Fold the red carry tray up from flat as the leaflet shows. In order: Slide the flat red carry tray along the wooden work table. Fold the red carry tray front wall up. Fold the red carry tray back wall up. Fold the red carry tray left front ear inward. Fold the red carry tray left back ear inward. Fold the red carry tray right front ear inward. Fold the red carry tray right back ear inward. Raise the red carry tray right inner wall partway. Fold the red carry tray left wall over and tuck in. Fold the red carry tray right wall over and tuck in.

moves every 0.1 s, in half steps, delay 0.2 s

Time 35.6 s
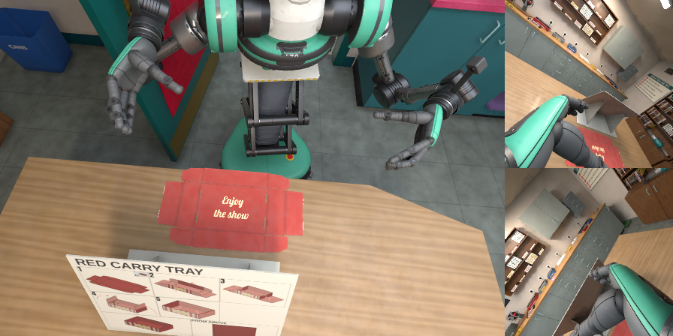C565 R458595323557513419418520446096t515488623i521606624m504606625r487607622l472604602e414656404 L578623326403521491490496599096t515512623i521394624m504394625r487393622l472396602e629678409

hold
R498494500e522516474 L500494502
R500482502e538518456 L500480502e509478507
R502466504e539500462 L500464502498500500500e513456513
R502454504e528474477 L500452502e515442515
R500442504e522460482 L500442504e513436511
R500444502500500500500e521458484 L500444504e511436507
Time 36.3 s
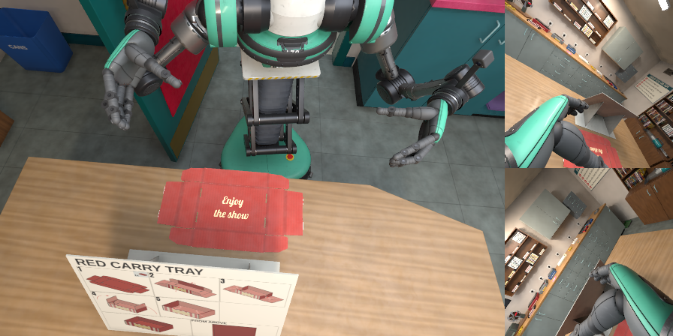C565 R458590323557513419418520446096t515488623i521606624m504606625r487607622l472604602e420657397 L578618326403521491490497599096t515512623i521394624m504394625r487393622l472396602e631674410

R500452500e519462490 L500450500e507444507
R500460498e518468496 L500460498e503450510
R500458498e520466494 L500458498e503448508
R500456498e521464492 L500456500e503448508
R502458498e522466494 L500458500e503448508
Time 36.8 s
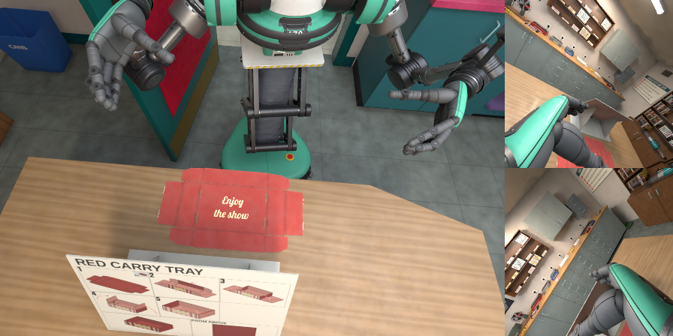C565 R458577324557513419418520446096t515488623i521606624m504606625r487607622l472604602e425647394 L578604327403521491491497599096t515512623i521394624m504394625r487393622l472396602e633658412

R502460498e525468492 L500460500e505448510
R500462498e529470489 L502462498e505448510
R500472498502500500500e535478493 L502470498502500500500e503454512
R500486498e536492495 Le501468512
R502496498e526502496
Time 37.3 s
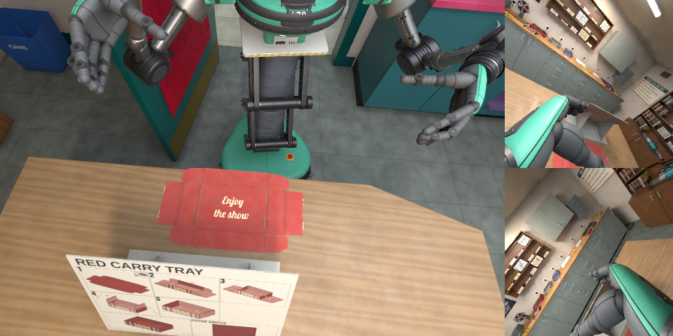C565 R458566323557513419418520446096t515488623i521606624m504606625r487607622l472604602e431638392 L578594327403521491491497599096t515512623i521394624m504394625r487393622l472396602e634645414

Re512504495 L500502498
R500500498 L500498498
hold
hold
E509501
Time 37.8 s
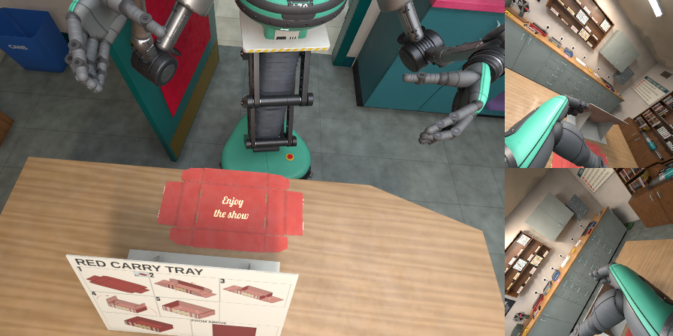C565 R459566323557514419418520446096t515488623i521606624m504606625r487607622l472604602e436638391 L578593326403521492491496599096t515512623i521394624m504394625r487393622l472396602e634641416

E527503
E544505
E547505
hold
hold
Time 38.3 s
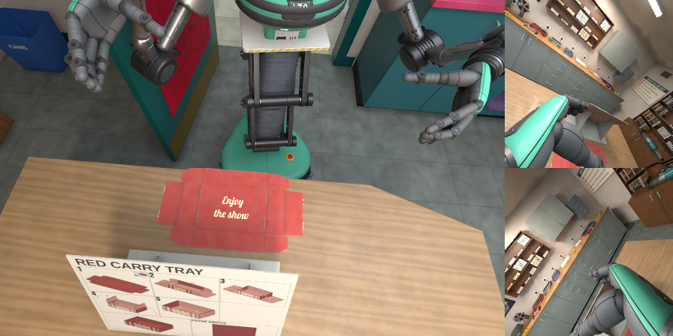C565 R458565323557513419418520446096t515488623i521606624m504606625r487607622l472604602e436638391 L578593326403521492491496599096t515512623i521394624m504394625r487393622l472396602e634641416

hold
hold
hold
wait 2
B500498498
B499490492
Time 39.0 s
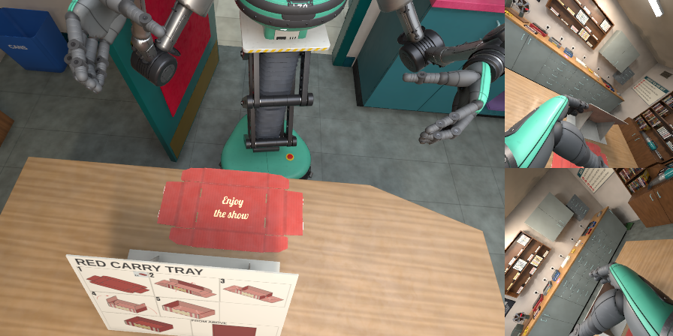C565 R458565323557513419418520446096t515488623i521606624m504606625r487607622l472604602e436638391 L578593326403521492491496599096t515512623i521394624m504394625r487393622l472396602e634641416

B497478482
B494467472
B492459465
B492455462
B493457464
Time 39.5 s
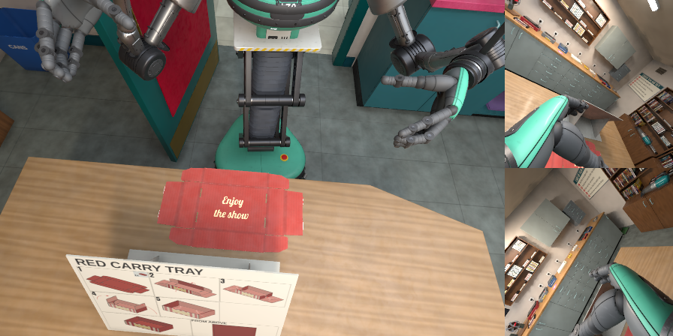C565 R443565328552514415415520451096t515488623i521606624m504606625r487607622l472604602e426638395 L563593324402521497496496600096t515512623i521394624m504394625r487393622l472396602e625641412

B494464469
B495474477
B498486488
hold
hold
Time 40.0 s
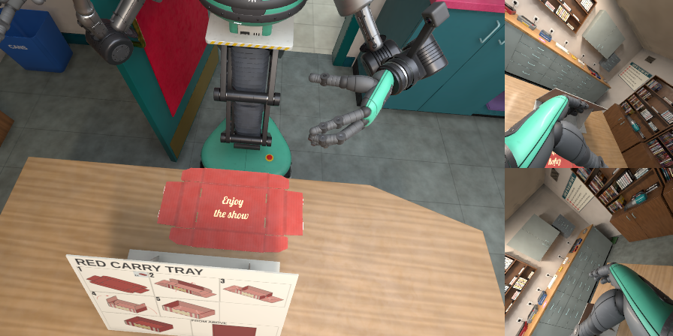C565 R411566340543513411411521460096t515488623i521606624m504606625r487607622l472604602e402638410 L530593324403522508507496600096t515512623i521394624m504394625r487393622l472396602e602641403

hold
hold
hold
hold
hold
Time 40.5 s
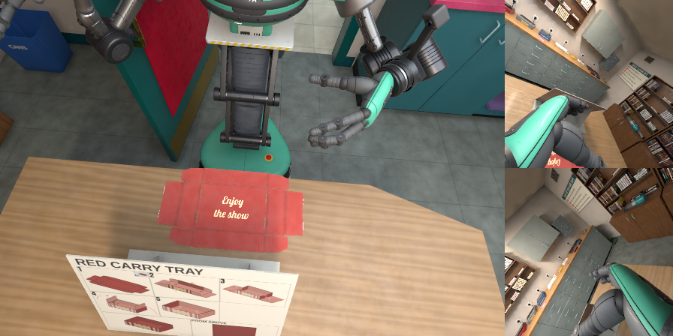C565 R412565340542514410410520461096t515488623i521606624m504606625r487607622l472604602e401638411 L531593324403521508507496600096t515512623i521394624m504394625r487393622l472396602e600641403

R504498500
hold
hold
R458504465507506485500
R421512427516510469500
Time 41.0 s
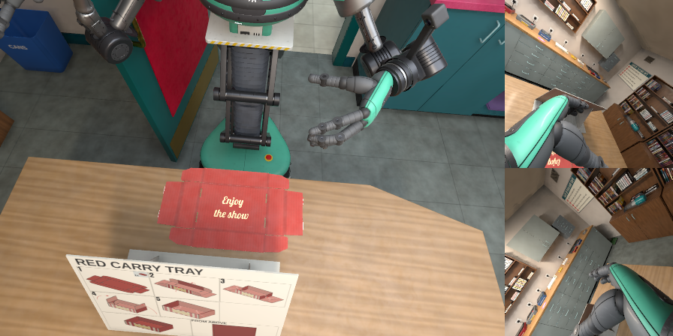C565 R412565340542513410410520461096t515488623i521606624m504606625r487607622l472604602e401637411 L530593324403521508507496600096t515512623i521394624m504394625r487393622l472396602e600641403

R411526402523510460500
R429540395527506462500
R454554389530502464500
R480566387532498466500
R511574391534494472500
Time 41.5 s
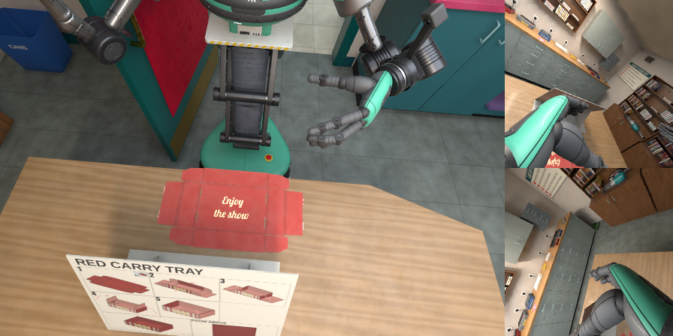C565 R394571320541518411418549472096t515488623i521606624m504606625r487607622l472604602e401631404 L530593324403521508507496600096t515512623i521394624m504394625r487393622l472396602e600641403

R537576397537490477500
R562576406535486482500
R576576413535484486500
R591572424534480492500
R602568433532478496500
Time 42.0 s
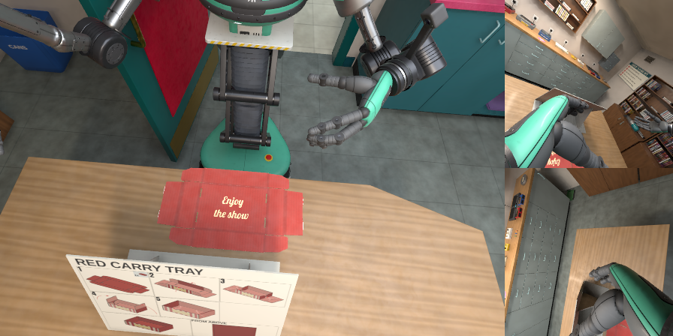C565 R401590294553533422433573485096t515488623i521606624m504606625r487607622l472604602e407622391 L530593324403521508507496600096t515512623i521394624m504394625r487393622l472396602e600641403

R610566444530476498500
R615564454530476500500
R620560466528474504500
R622558474528472506500
R627556483527470510500e552452472
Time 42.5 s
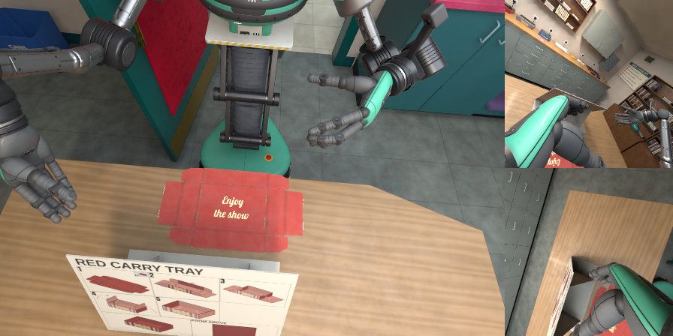C565 R427608280567550445438578494096t515488623i521606624m504606625r487607622l472604602e420614379 L530593324403521508507496600096t515512623i521394624m504394625r487393622l472396602e600641403

R628554493527470512500e548444475
R625554506527470516500e563444478
R615552514525470516500
R575530513515480511500
R528512506506492506500
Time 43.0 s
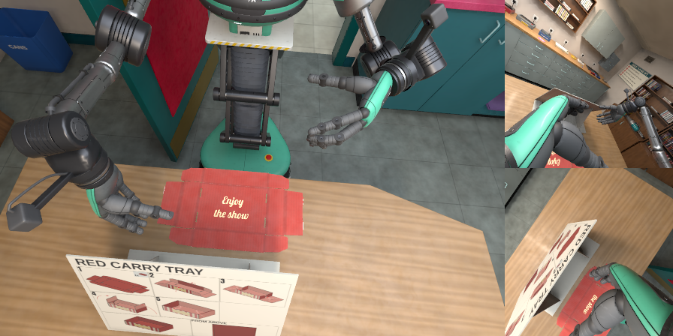C565 R458624278571567478431572496096t515488623i521606624m504606625r487607622l472604602e434601372 L530593324403521508507496600096t515512623i521394624m504394625r487393622l472396602e600641403

R500500502
hold
hold
hold
R501502510492504499500
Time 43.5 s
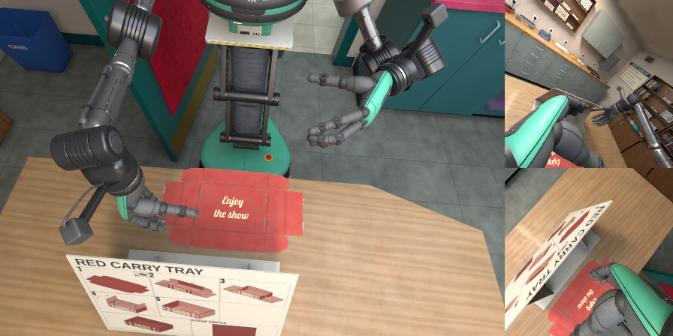C565 R464626279570570486429570495096t515488623i521606624m504606625r487607622l472604602e442596370 L530593324403521508507496600096t515512623i521394624m504394625r487393622l472396602e600641403

R500506526484508499500e441592522
R499512540480510501500e430602533
R501514550478512501500e439594540
R504518554476514500500e447592548
R506518556474514500500
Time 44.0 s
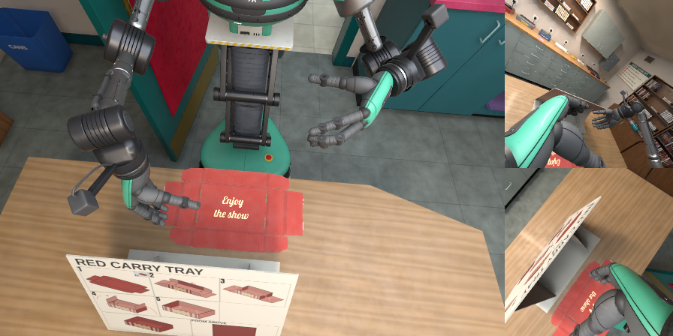C565 R465628284568569475428568491096t515488623i521606624m504606625r487607622l472604602e433610374 L530593324403521508507496600096t515512623i521394624m504394625r487393622l472396602e600641403

R508516552474512502500
R504510532484506501500
R501504512
hold
hold
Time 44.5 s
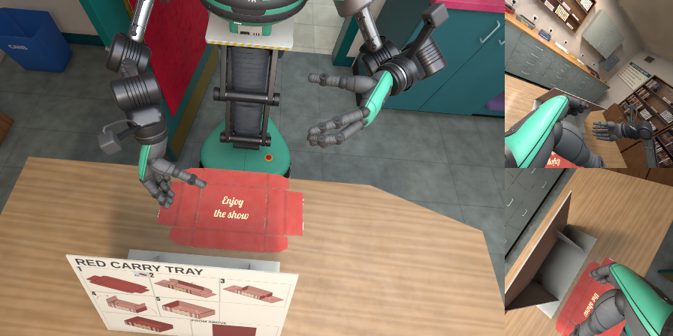C565 R466632295564563456426565485096t515488623i521606624m504606625r487607622l472604602e423629386 L530593324403521508507496600096t515512623i521394624m504394625r487393622l472396602e600641403

B500501500
B500508500
B500521500
B500534500
B501543500
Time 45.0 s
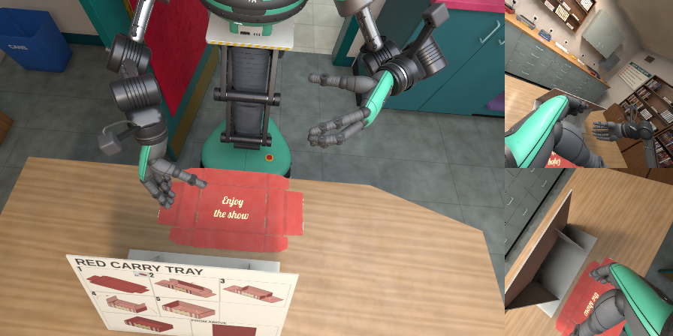C565 R467632295565563457426566485096t515488623i521606624m504606625r487607622l472604602e424629386 L531593324403522508507496600096t515512623i521394624m504394625r487393622l472396602e601641403

B501547501
B501547501
B500540500
B500530499
B500516500
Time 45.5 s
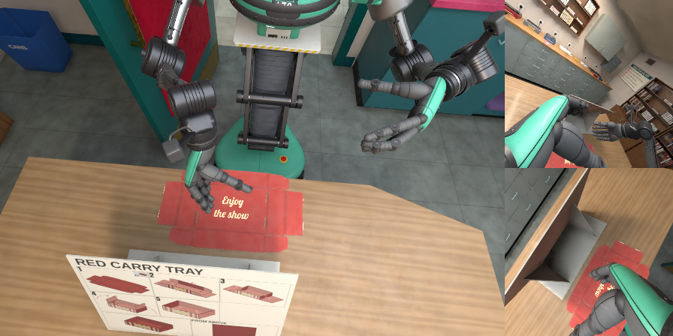C565 R490632293564563457426565485096t515488623i521606624m504606625r487607622l472604602e445629383 L554593322403521508507496600096t515512623i521394624m504394625r487393622l472396602e622641401

R490500503
hold
hold
hold
hold
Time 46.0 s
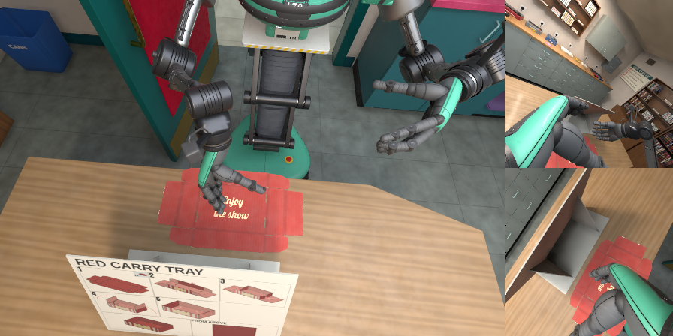C565 R496632292565563457426566485096t515488623i521606624m504606625r487607622l472604602e453629383 L560593321403521508507496600096t515512623i521394624m504394625r487393622l472396602e630641400

hold
hold
hold
hold
hold
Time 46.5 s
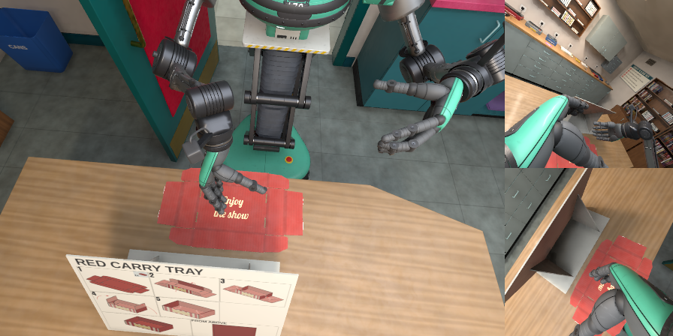C565 R497632292565563457426565485096t515488623i521606624m504606625r487607622l472604602e453629383 L560593321403521508507496600096t515512623i521394624m504394625r487393622l472396602e630641400

L502500500
L502506494498498498500
L503518484496492494500
L504536470493484490500
L509554457489478485500
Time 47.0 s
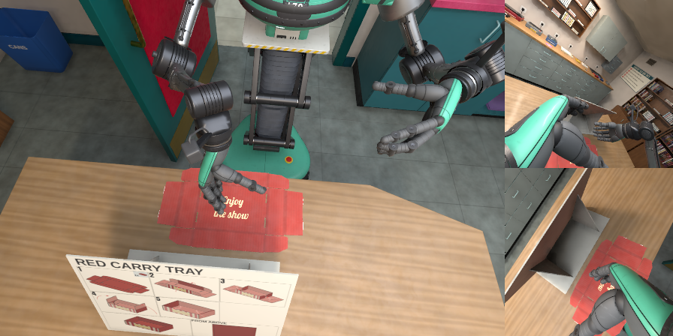C565 R496632292565563457426565485096t515488623i521606624m504606625r487607622l472604602e452629383 L560594320403522507506497600096t515512623i521394624m504394625r487393622l472396602e630641400

L513572449484474477500e491518519
L518584445480470471500e487522523
L520594445476468466500e488524527
L523600448473468458500e490522533
L523602458471470452500e488522535
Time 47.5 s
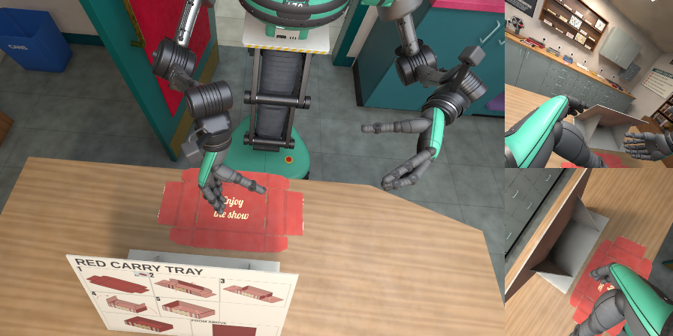C565 R496632292565563457426565485096t515488623i521606624m504606625r487607622l472604602e452629383 L564611307409539483486511598096t515512623i521394624m504394625r487393622l472396602e629644404

L522598468468476446500
L519596481466480444500
L513586491466486444500
L504576502468492446500e488518537
L499564508472496448500e494512532
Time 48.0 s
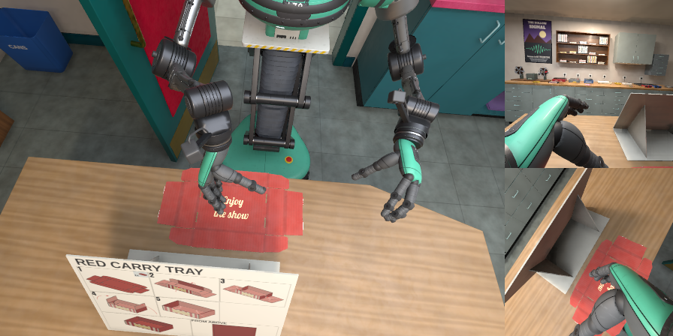C565 R496632292565563457426566485096t515488623i521606624m504606625r487607622l472604602e452629383 L570637297439563451478546586096t515512623i521394624m504394625r487393622l472396602e626650413

L493554513477500453500e494512528
L491542513482502463500e492510525
L491532511484502471500e493506518
L493520509489502481500
hold
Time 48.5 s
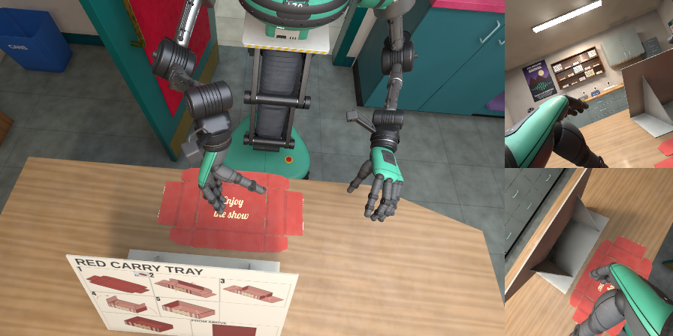C565 R496632292565563457426566485096t515488623i521606624m504606625r487607622l472604602e452629383 L571652299467569436500568573096t515512623i521394624m504394625r487393622l472396602e624654421

L500504502500500498500
hold
hold
L500498500
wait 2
L500498500
hold
L500498500
hold
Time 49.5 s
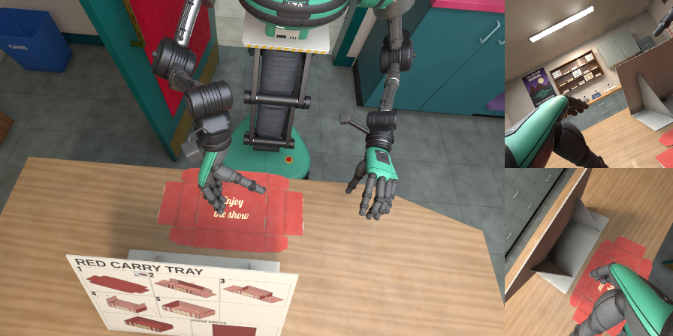C565 R496632292565563457426566485096t515488623i521606624m504606625r487607622l472604602e452629383 L570654300471569433505571571096t515512623i521394624m504394625r487393622l472396602e623654423

hold
R467512484485502515500 L487506479502492498500
R432524466470506530500 L471514458506484498500
R409528462465506540500 L457514449506482498500
R405524464465502546500 L453510451506484496500
R406522470468500556500 L451506453506486494500
R408522476472496562500e452494529 L449504457504488494500e435502452
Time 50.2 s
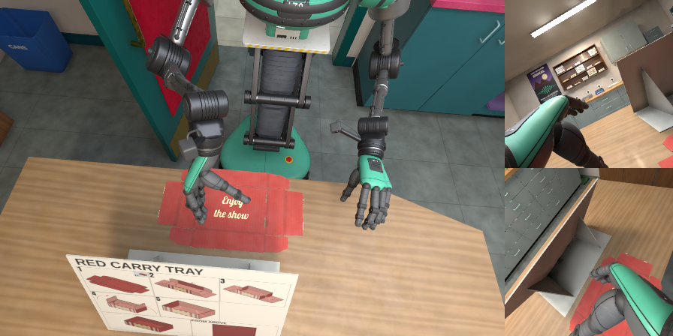C565 R485636287552565445416549478096t515488623i521606624m504606625r487607622l472604602e447631387 L566656293477571433500569573096t515512623i521394624m504394625r487393622l472396602e612658417

R413524482476494568500e454490527 L447506461502490494500e457494451
R415528486483492569500 L445508464501492492500e473486450
R421534491489490571500 L441510464499494492500e477484449
R425538493493488573500 L444512466497496492500e481480449
R434546496499486572500 L444518470497498490500e483478451
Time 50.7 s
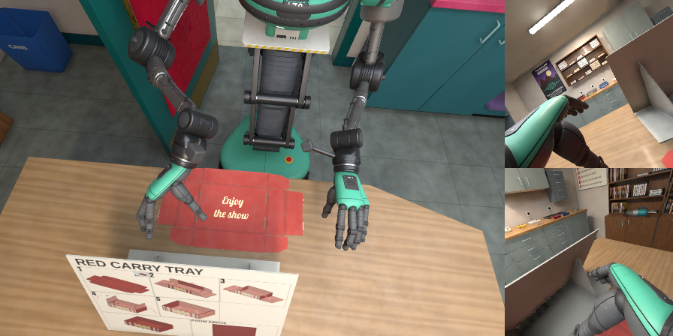C565 R460643280517571432406492468096t515488623i521606624m504606625r487607622l472604602e435629394 L553658282488574434497566575096t515512623i521394624m504394625r487393622l472396602e597658405

R442550500503484570500 L444518472497498490500e483476453
R448556501507482570500 L444522474495498490500e483474453
R450562501511482569500 L442524476493500490500e481472453
R454566503515480569500 L444524476491502489500e473472458
R460566505514482563500 L446522478493502490500e464478468
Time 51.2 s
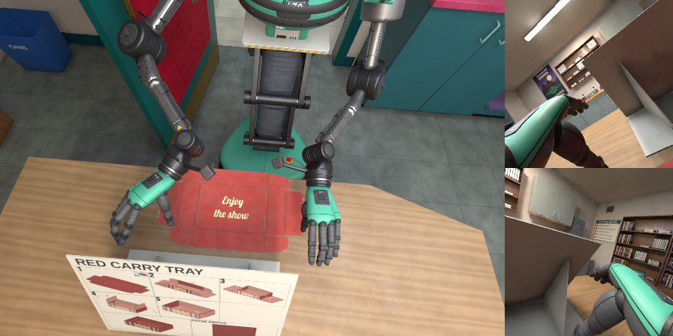C565 R442654280481571432433440456096t515488623i521606624m504606625r487607622l472604602e429628399 L538662274496573432500568573096t515512623i521394624m504394625r487393622l472396602e592653393

R476542504509488542500 L465514486496502494500e471488484
R492516503 Le488496495
hold
L502500502500500500500
hold
